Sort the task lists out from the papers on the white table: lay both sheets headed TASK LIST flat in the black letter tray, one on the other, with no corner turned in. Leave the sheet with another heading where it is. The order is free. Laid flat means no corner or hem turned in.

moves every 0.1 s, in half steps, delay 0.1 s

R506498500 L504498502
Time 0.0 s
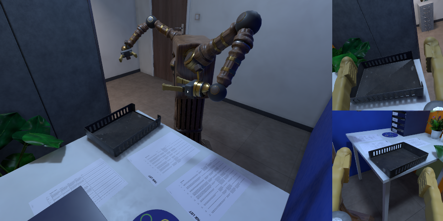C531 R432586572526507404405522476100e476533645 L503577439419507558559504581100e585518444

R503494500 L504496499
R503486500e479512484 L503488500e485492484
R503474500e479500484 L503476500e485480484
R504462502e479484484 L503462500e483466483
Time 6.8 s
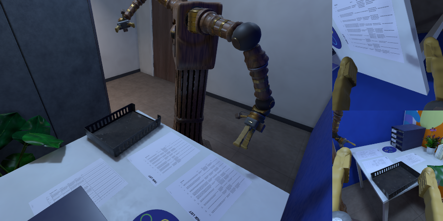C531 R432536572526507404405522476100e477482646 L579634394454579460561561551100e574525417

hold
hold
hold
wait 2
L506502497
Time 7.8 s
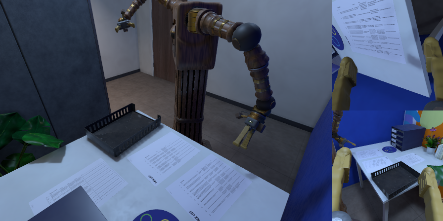C531 R432536572526507404405522476100e477482646 L579634394453579461561562550100e574525417

L500532494
L496564490
L488592484
L482602478
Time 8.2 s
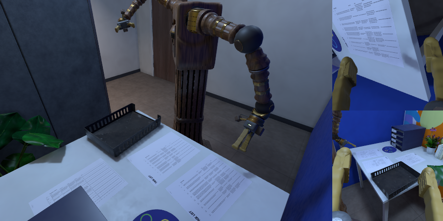C531 R432536572526507404405522476100e477482646 L579640394453579461561562550100e577528419

L475602474
R503498500 L471594470
L468580467
L468566467
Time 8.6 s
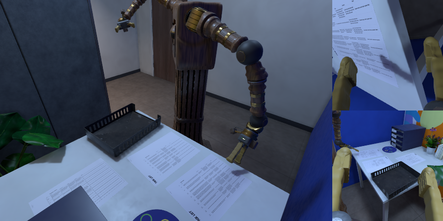C531 R432536572526507404405522476100e477482646 L573657389452578461560562550100e584544426

L472554471
L481546477
L490538484
L496534490
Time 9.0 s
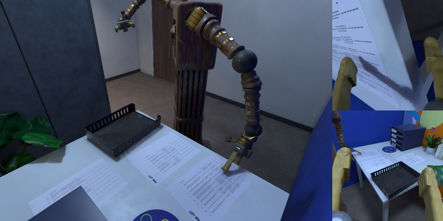C531 R432536572526507404405522476100e477482646 L569664386452579461561562550100e582550428

L499524493
hold
hold
hold
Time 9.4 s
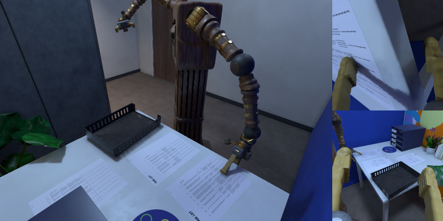C531 R432536572526507404405522476100e477482646 L569666385452578460560563550100e582555430

hold
L520508509
L535508522
L550506535
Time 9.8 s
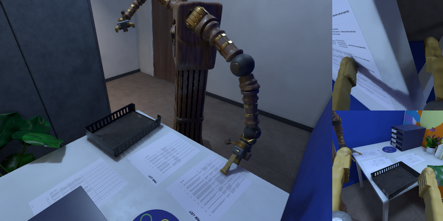C531 R432536572526507404405522476100e477482646 L570666386451578460560563550100e583555431

L556506541
L558506541
L557508540
L557508540
